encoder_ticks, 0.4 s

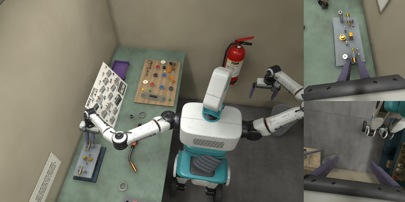R joints -16 128 24 112 -55 81 -148, 382 -335 219, 0 0 -100, 0 100 0, 128. L joints 80 132 -91 81 76 -89 -48, -69 771 92, -37 15 -92, -1 99 17, 25. Torso joints 306. Base. Camera -687 108 1600, 55 17 -82, 19 -98 -7
1866,3500,2326,3321,1424,2968,369,128,2955,3552,1014,2966,2908,1030,1499,25,306,0,0,2048

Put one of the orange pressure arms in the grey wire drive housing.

1866,3499,2326,3320,1423,2968,368,128,2939,3554,1042,2977,2914,1008,1505,33,306,0,0,2048
